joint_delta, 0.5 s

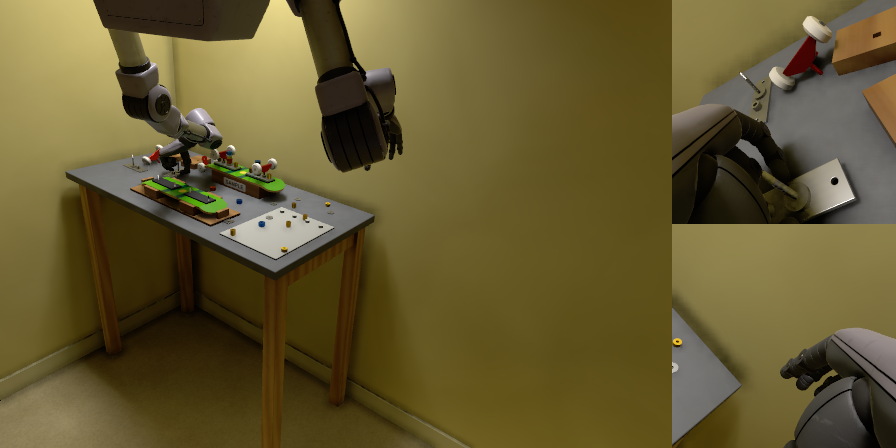R joints -36 30 139 9 -65 24, 307 -329 1006, 0 0 -100, 100 0 0, 96, tips 15 -12 123, 26 105 124, 5 106 125, -16 106 122, -40 102 103. L joints 13 1 54 -38 -75 109, 434 388 789, 0 1 -100, 12 -99 -1, 15, tips 15 -25 109, 23 -65 110, 5 -45 64, -12 -42 56, -28 -40 51. Torso joints 764. Base. Camera -797 -593 1348, 86 27 -43, 34 -94 8

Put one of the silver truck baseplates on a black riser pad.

L326490786496568225485t501493498i500507497m500500500r500500500l500500500 B500500500
